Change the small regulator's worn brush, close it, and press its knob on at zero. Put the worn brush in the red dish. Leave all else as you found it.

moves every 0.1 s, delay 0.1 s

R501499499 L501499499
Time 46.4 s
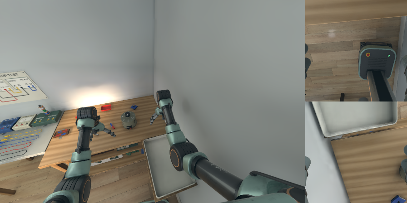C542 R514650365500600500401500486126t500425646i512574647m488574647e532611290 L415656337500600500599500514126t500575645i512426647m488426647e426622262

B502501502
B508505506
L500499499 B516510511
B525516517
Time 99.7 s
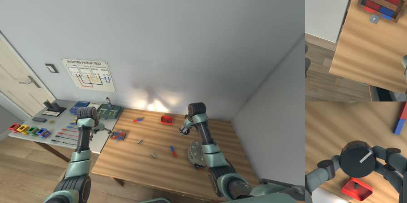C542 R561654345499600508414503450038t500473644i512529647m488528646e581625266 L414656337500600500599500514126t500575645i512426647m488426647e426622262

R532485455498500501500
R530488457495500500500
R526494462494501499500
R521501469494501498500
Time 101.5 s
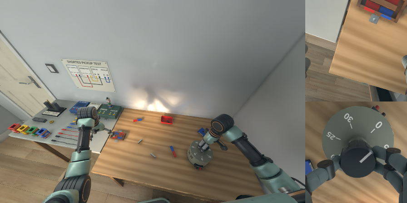C542 R579653320500600500413500450038t500473644i512529647m488528646e612610250 L414656337500600500599500514126t500575645i512426647m488426647e425622263

R499505499498497502500
R500504499
R500504499500500500500
R499506498
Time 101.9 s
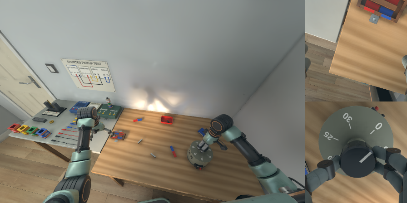C542 R578656320498600498415497447038t500473644i512529646m488528646e611611250 L414656337500600500599500514126t500575645i512426647m488426647e425622263

R500507498
R500507499
R500506499
R499504499
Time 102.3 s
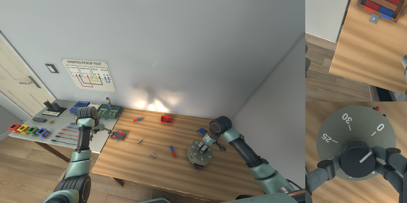C542 R578659320498600498415497448038t500473644i512529646m488528646e609613249 L414656337500600500599500514126t500575645i512426647m488426647e425622263

Rt500538482i500466486m500467487
hold
hold
R500505499
R500510499
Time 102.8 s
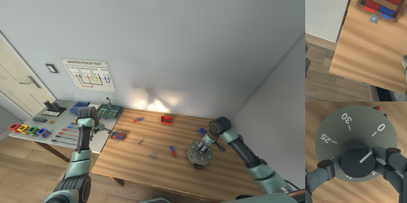C542 R578659320498600498415498447038t500473644i512529646m488528646e609613249 L414656338500600500599500514126t500575645i512426647m488426647e426622263

R500514499
R500518499t500539480i500467488m500468488
R500518499
R501515499
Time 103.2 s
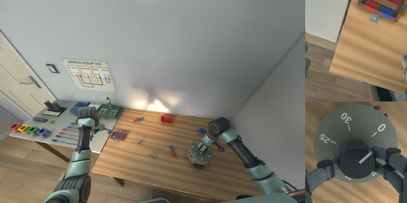C542 R579661322499600499415498447038t500472644i512528645m488526645e608614250 L415656338500600500599500514126t500575645i512426647m488426647e426622264

R501509499
R501503499
R501499499
R501496499
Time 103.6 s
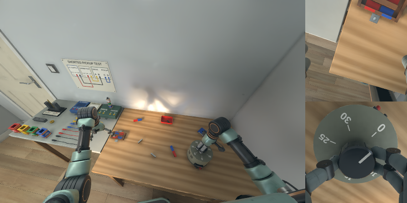C542 R578660321498600498415497447038t500472644i512528646m488526645e609613249 L414656338500600500599500514126t500575645i512426647m488426647e426622263

R500496499
R500496499
hold
hold
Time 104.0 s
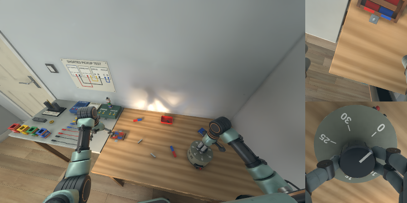C542 R578660320498600497415497447039t500472644i512529646m488527646e609613248 L414656337500600500599500514126t500575645i512426647m488426647e425622263

R500497499t500531487i500474492m500476492
R500498499t500511497i500491498m500491498
R500499499t500499500i500501500m500501500
Rt500498500i500502500m500502500
R500498499t500497500i500503500m500503500
R500496499t500497500i500503500m500503500
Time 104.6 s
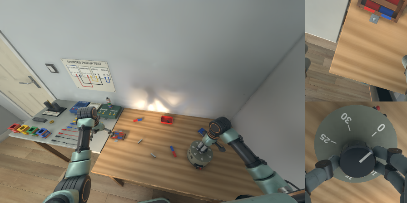C542 R578660320498600498415497447044t500469644i512531646m488530646e609613249 L414656337500600500599500514126t500575645i512426647m488426647e426622263

R500485499t500487500i500512500m500513500
R499472497t500480501i500519500m500520501
R497462488t500477501i500522500m500523501
R495461478i500515500m500516500
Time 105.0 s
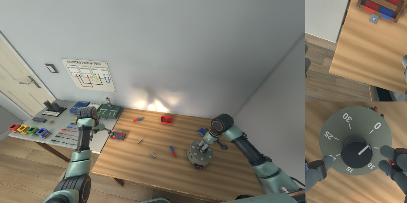C542 R578650319498600498415498448079t500451646i512548647m488548647e615606251 L414656337500600500599500514126t500575645i512426647m488426647e425622263

R494469472
R493480474
R495490483
R498496493
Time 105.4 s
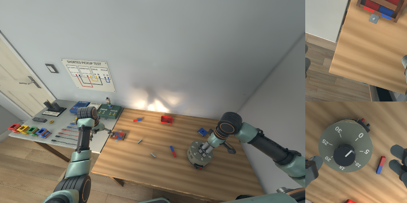C542 R575641310499600498415498447095t500443646i512555647m488556647e628587251 L414656338500600500599500514126t500575645i512426647m488426647e425622263

hold
hold
hold
hold
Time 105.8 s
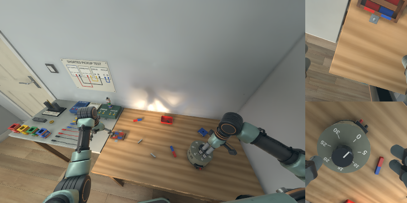C542 R575641309498600498415497448095t500443646i512555647m488556646e629586251 L414656337500600500599500514126t500575645i512426647m488426647e425622263

hold
hold
hold
hold
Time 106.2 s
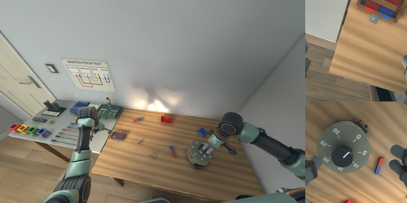C542 R575641309498600498415497448095t500443646i512555647m488556646e629586251 L414656338500600500599500514126t500575645i512426647m488426647e425622263

hold
hold
hold
hold
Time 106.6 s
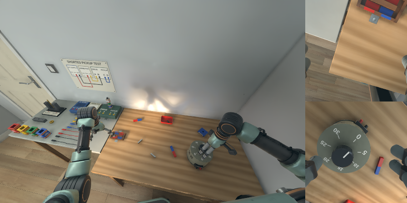C542 R576641309498600498415497448095t500443646i512555647m488556646e629586251 L414656337500600500599500514126t500575645i512426647m488426647e425622263

done
